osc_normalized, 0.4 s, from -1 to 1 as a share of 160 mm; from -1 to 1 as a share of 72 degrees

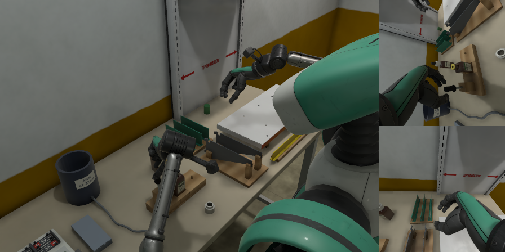R 505 -375 208, 24 44 -87, 88 -48 0, 30, tips 15 24 125, 24 69 125, 7 69 125, -10 40 66, -21 39 59. L 499 16 159, 45 23 -87, -44 90 1, 26, tips 15 -26 124, 24 -67 126, 6 -67 125, -10 -40 67, -22 -39 59. Base. Camera 13 514 767, 50 -66 -56, -81 -58 -3

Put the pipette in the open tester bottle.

[0.000, 0.000, 0.000, 0.000, 0.000, 0.000, 0.37, 0.000, 0.000, 0.000, 0.000, 0.000, 0.000, 0.000, 0.000, 0.000, 0.000, 0.000, 0.000, 0.000, 0.000, 0.000, 0.000, -0.001, -0.109, 0.000, 0.000, 0.000, 0.68, -0.001, -0.031, 0.000, -0.001, 0.044, -0.001, 0.001, 0.022, -0.003, 0.000, 0.000, 0.000, 0.000, 0.000, 0.000, 0.000, 0.000, 0.000]
